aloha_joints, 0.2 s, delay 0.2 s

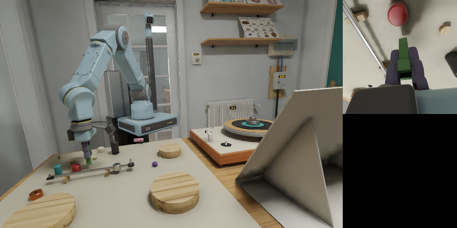R joints 46 47 -10 97 2 43 45, 394 -433 66, 0 0 -100, -87 49 0, 13. Torso joints 591. Base. Camera 968 -548 287, -73 65 -19, 67 74 -5
[0.795, 0.818, -0.180, 1.688, 0.027, 0.757, 0.790, 0.18, 0.591, 0.000, 0.000, 0.000]

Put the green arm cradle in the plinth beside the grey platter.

[0.660, 0.719, -0.207, 1.798, 0.037, 0.752, 0.885, 0.00, 0.591, 0.000, 0.000, 0.000]
